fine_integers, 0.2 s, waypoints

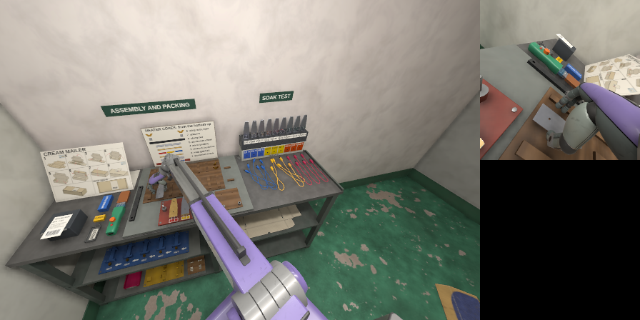R 842 33 851, 2 4 -100, 45 89 4, 45, tips 15 17 122, 23 77 123, 6 78 123, -8 32 78, -18 32 70. Base. Camera 21 114 1618, 59 -52 -62, -66 -75 0
84208,3293,85133,7174,30515,695,4510,1515,1736,12176,2348,7737,12295,603,7755,12321,-828,3160,7762,-1840,3212,7005,0,0,0

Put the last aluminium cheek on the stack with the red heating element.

84208,3293,83333,7174,30517,694,4496,1437,1786,12180,2346,7757,12296,695,7783,12316,-824,3087,7642,-1814,3236,7035,-45,-63,3
